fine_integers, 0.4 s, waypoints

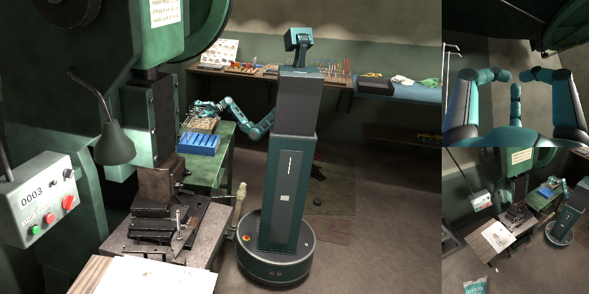R 82 547 1085, -62 66 42, 43 -15 89, 16, tips 0 -16 137, 14 8 136, -14 8 136. Base. Camera -1640 205 1754, 88 10 -47, 12 -99 3
8235,54655,108459,3645,-13206,-18936,1594,0,-1630,13673,1403,810,13634,-1412,815,13646,0,0,0

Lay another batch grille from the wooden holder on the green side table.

10582,54745,111772,11243,-12832,-19285,1600,0,-1714,13681,1446,856,13642,-1343,766,13667,-4,0,0
